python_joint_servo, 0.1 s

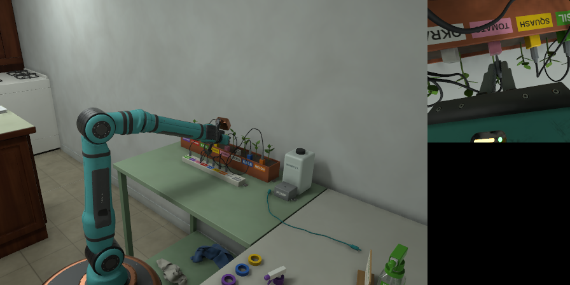R joints 1 -1 112 64 23 -74, 803 68 139, 80 34 -48, -39 92 0, 12. Base. Camera -296 -1232 816, 57 73 -37, 79 -61 1
arm.servo_j([0.015, -0.026, 1.948, 1.111, 0.409, -1.285])
arm.gripper.move(0.012)
base.move(0.000, 0.000, 0.000)

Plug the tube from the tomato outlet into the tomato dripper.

arm.servo_j([0.013, -0.020, 1.945, 1.120, 0.406, -1.295])
arm.gripper.move(0.000)
